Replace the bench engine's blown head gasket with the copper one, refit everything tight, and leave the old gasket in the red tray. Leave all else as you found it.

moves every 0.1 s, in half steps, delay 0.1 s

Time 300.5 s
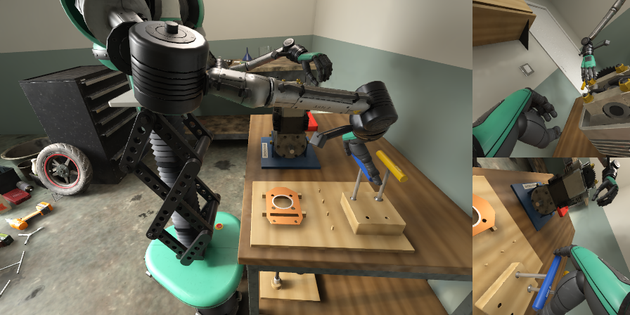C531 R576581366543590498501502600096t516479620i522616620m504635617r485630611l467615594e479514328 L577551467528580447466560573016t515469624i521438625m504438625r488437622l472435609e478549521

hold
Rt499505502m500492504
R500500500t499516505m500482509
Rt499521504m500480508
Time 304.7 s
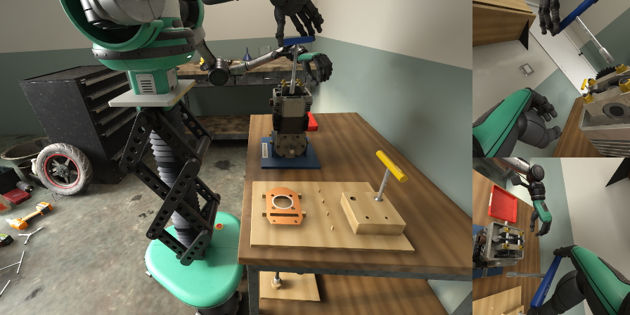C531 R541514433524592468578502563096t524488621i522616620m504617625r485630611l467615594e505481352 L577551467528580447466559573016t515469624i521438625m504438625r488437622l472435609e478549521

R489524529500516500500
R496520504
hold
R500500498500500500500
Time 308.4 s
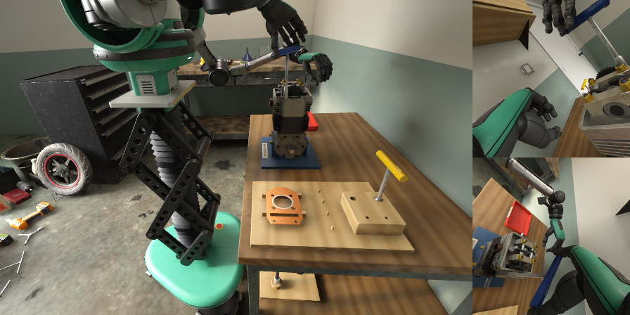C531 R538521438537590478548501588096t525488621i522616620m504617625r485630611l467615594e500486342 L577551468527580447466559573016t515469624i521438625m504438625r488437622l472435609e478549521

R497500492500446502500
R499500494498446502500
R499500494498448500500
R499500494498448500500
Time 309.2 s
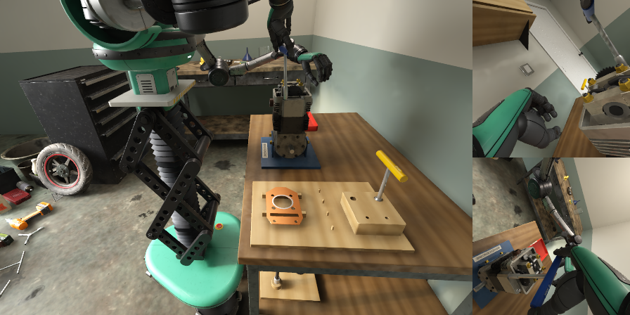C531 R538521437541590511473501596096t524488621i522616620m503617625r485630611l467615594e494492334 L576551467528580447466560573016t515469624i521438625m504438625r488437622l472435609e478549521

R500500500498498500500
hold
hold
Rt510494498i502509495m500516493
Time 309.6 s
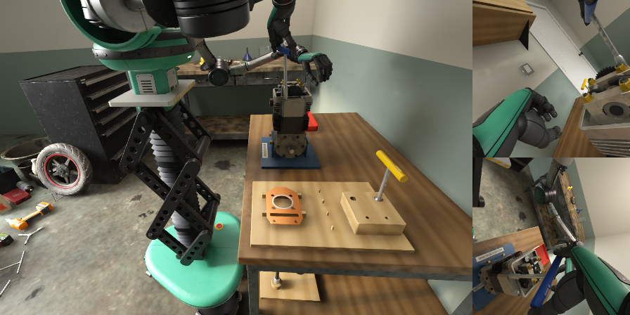C531 R538521437541590512470501596096t524488621i522616620m503617625r485630611l467615594e494492335 L577551468528580447466560573016t515469624i521438625m504438625r488437622l472435609e478549521

Rt506484495m501520490
Rt503484494i501509494m501519489
R500500500t492487495i501507495m500511494
Rt489494498m500501500
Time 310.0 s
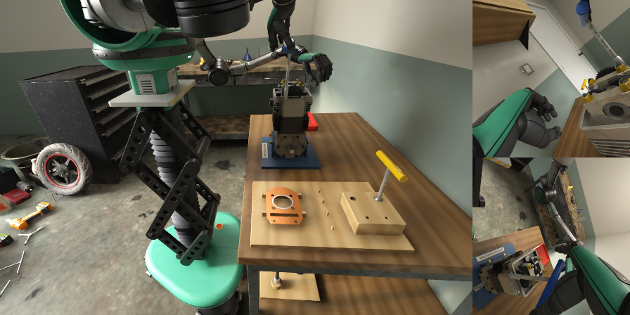C531 R538521437541591511471501596096t528472616i524624615m504639614r485630611l467615594e494492335 L577551467528580447466560573016t515469624i521438625m504438625r488437622l472435609e478549521

Rt490498499m500497503
Rt494498499m500496503
hold
Rm500499500
Rm500499500
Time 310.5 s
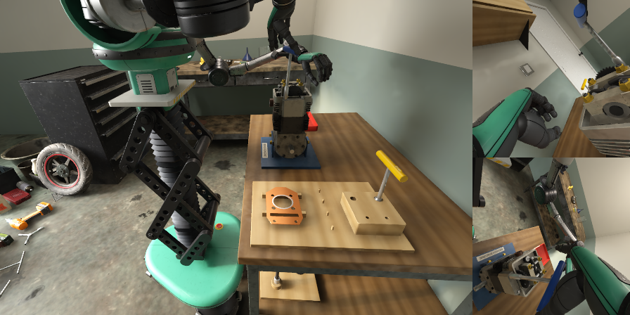C531 R538521437541591511471502596096t518473617i524627613m504635617r485630611l467615594e494492335 L577551467528580447466560573016t515469624i521438625m504438625r488437622l472435609e478549521

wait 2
R504494500507504505500
R504490500515510513500e491502491
R488490505520516518500
R471492515522516518500
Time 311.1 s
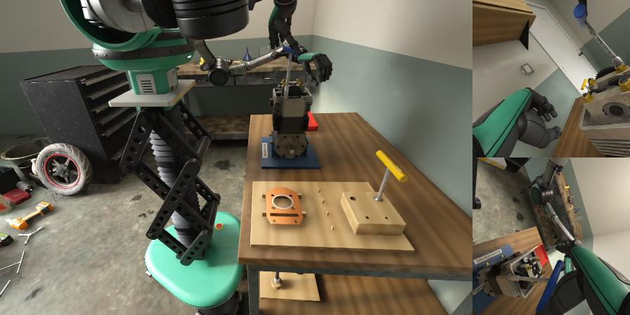C531 R538520437537592515475494597096t518473617i524627613m504635617r485630611l467615594e492493333 L577551468528580447466560573016t515469624i521438625m504438625r488437622l472435609e478549521

R469492535524516518500
R486488547522516518500
R521488536517512514500
R556492517513510511500t499496498
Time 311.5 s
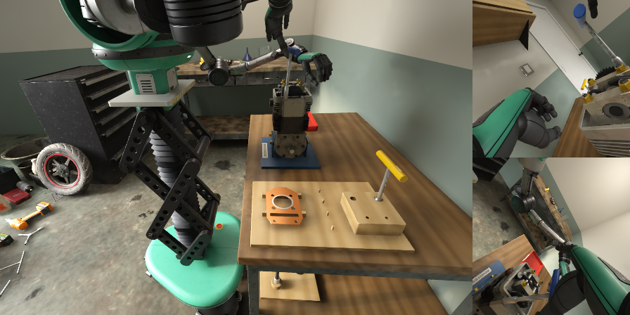C531 R534518445527593525488477597096t518473617i524627613m504635617r485630611l467615594e493495335 L576551467528580447466560573016t515469624i521438625m504438625r488437622l472435609e478549521

R578496515
R579498533504502502500e541500553
R562498563t498492495e548494566
R536498583e547490572
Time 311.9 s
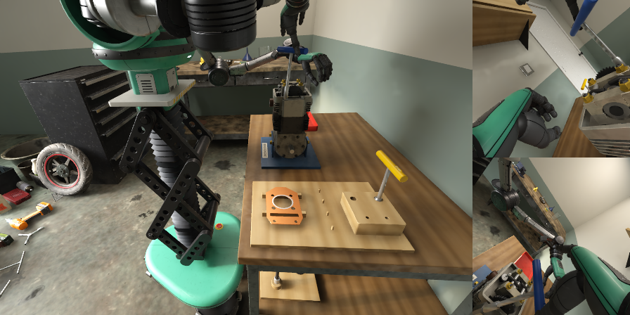C531 R548517450524593529492472596096t518475618i524628613m504635617r485630611l467615594e501496344 L577551467528580447466559573016t515469624i521438625m504438625r488437622l472435609e478549521

R494498591e536490561
R459498582e522486540
R426500553t500498499e507486511
R416498524
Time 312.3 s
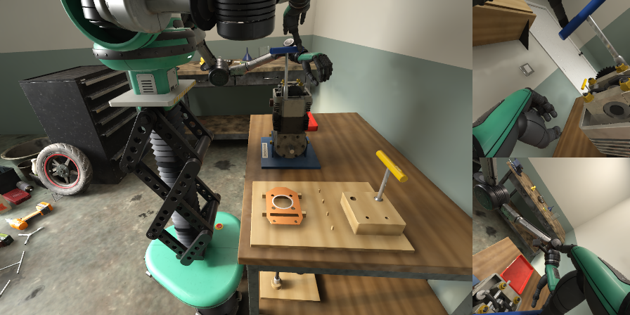C531 R546517467524593529492472596096t516468614i524628613m504635617r485630611l467615594e506493353 L577551468527580447466560573016t515469624i521438625m504438625r488437622l472435609e478549521

R438498506t501498498
hold
Rt501498499
Rt500501501
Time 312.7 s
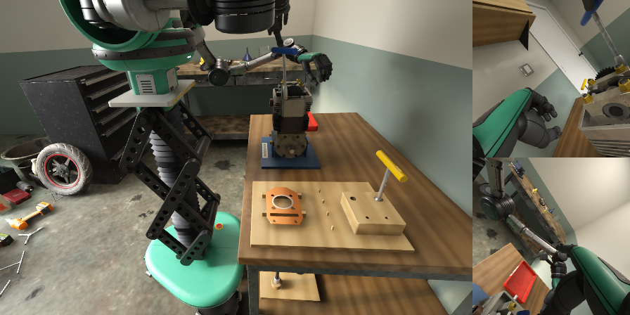C531 R536517468525592529492472596096t517467613i524628612m504635617r485630611l467615594e505493351 L576551467528580447466560573016t515469624i521438625m504438625r488437622l472435609e478549521

Rt500501501
hold
R496498498
R476500482
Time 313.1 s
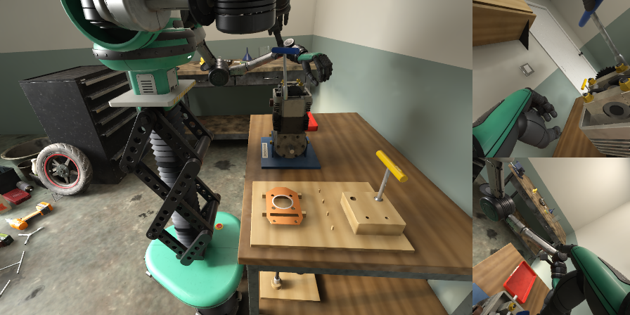C531 R536517468525593529492472596096t517469614i524628612m504635617r485630611l467615594e505493351 L577551468528580447466560573016t515469624i521438625m504438625r488437622l472435609e478549521

R454504460
R458504432
R482502413
R522500414
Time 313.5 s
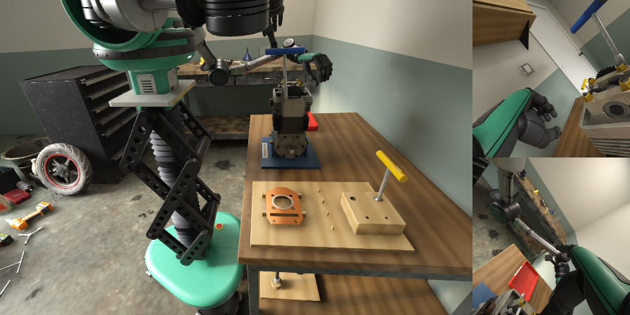C531 R530518461525592529492472596096t517469614i524628612m504635617r485630611l467615594e501493343 L577551468527580447466560573016t515469624i521438625m504438625r488437622l472435609e478549521

R556500429t499500500e473504468
R581500465
R592500500
R582500539
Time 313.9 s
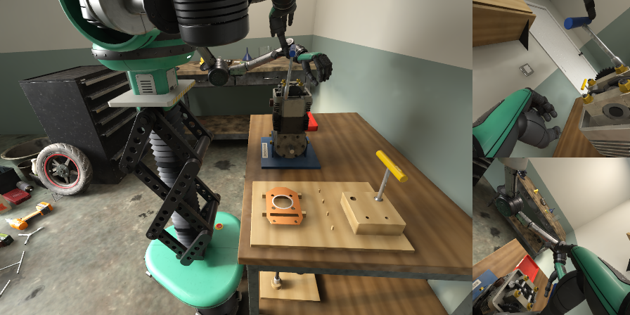C531 R538518447525592529492472596096t517470615i524628612m504635617r485630611l467615594e495495336 L576551467528580447466560573016t515469624i521438625m504438625r488437622l472435609e478549521

R562500567t499499499
R524498586t499498499e545488572
R486498592t499498499e533484559
R449498575t500498498e519480534
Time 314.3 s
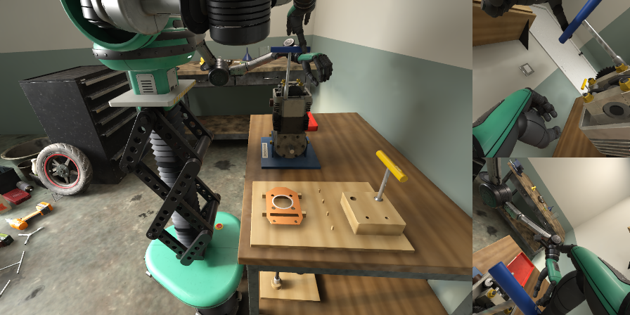C531 R551518461524593529492472596096t517471615i524628612m504635617r485630611l467615594e505494352 L577551467527580447466559573016t515469624i521438625m504438625r488437622l472435609e478549521

R422498551t500495496
R411498510t501496497
R411498474
R434500438t503502501
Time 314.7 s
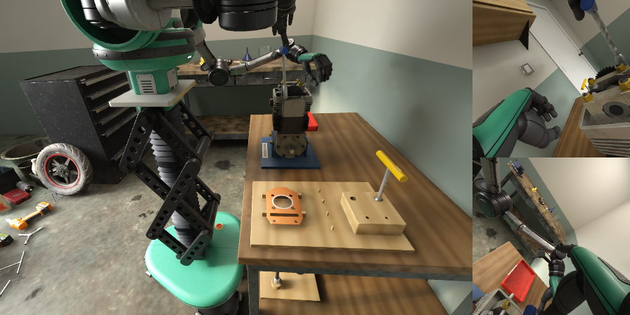C531 R536518468525593529492472596096t516467612i524628612m504635617r485630611l467615594e504492349 L577551468527580447466560573016t515469624i521438625m504438625r488437622l472435609e478549521

R462500417t506504503
R502500411t502503502e452504434
R537500418t498501501
R569500444t501498499
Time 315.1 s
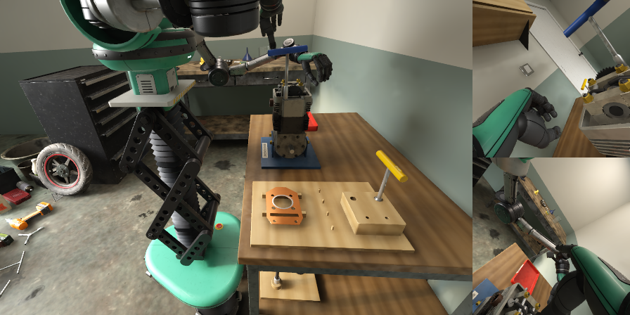C531 R530517453525592529492472596096t520471615i524628612m504635617r485630611l467615594e495493336 L576551467528580447466560573016t515469624i521438625m504438625r488437622l472435609e478549521

R588500474t505498499
R588500516t502498499
R577500551t498499499
R545498578t495499499e549490574
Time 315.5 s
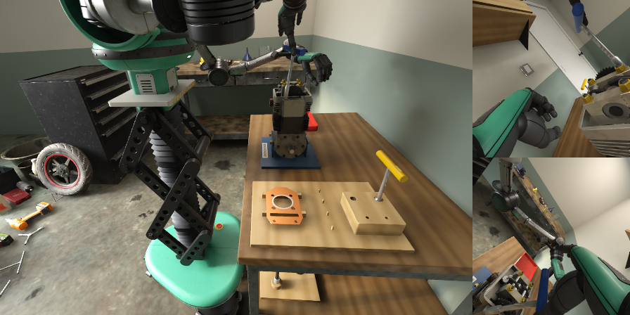C531 R545518448524592529492472596096t523469614i524628612m504635617r485630611l467615594e497495339 L576551467528580447466559573016t515469624i521438625m504438625r488437622l472435609e478549521

R512498591t495500499e542480570
R470496585t500500499
R438498568t505500501
R417496532t505501502
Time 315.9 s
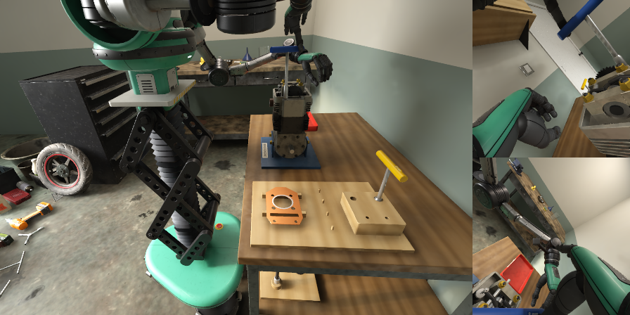C531 R547518466524593529492473596096t519468613i524628612m504635617r485630611l467615594e506491354 L577552468527580447466560573016t515469624i521438625m504438625r488437622l472435609e478549521

R407498496t505501501
R422500457t498499498
R441500429t492497497e455498424
R480500411t492498499
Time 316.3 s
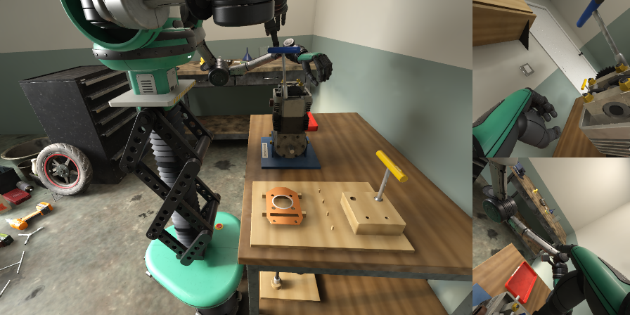C531 R531518464525592529492472596096t522470615i524628612m504635617r485630611l467615594e501491344 L577551468528580447466560573016t515469624i521438625m504438625r488437622l472435609e478549521

R516498410t500498499
R554500429
R580500455t503497498
R590502494t497500500
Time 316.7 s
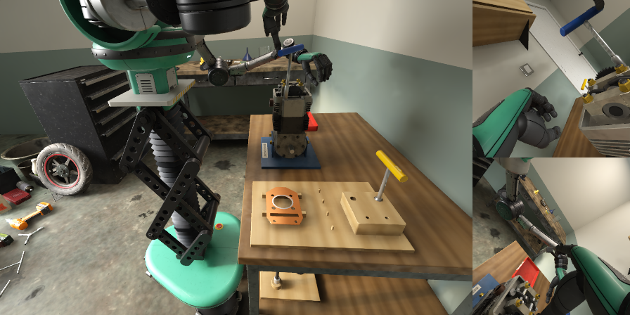C531 R533517449525592529492472596096t520469614i524628612m504635617r485630611l467615594e494492335 L576551467528580447466560573016t515469624i521438625m504438625r488437622l472435609e478549521

R587500530t495501500
R562500565t497502501e551494572
R532498584t505501501e547484572
R492498589t505501501
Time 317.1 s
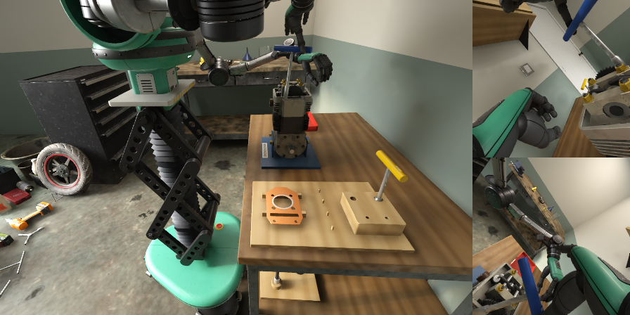C531 R550517453524593529492472596096t517469614i524628612m504635617r485630611l467615594e501494345 L577551467527580447466559573016t515469624i521438625m504438625r488437622l472435609e478549521

R457496580t505500501
R426496553t505500500
R409498520t505497497
R419498489t499495496e483484463
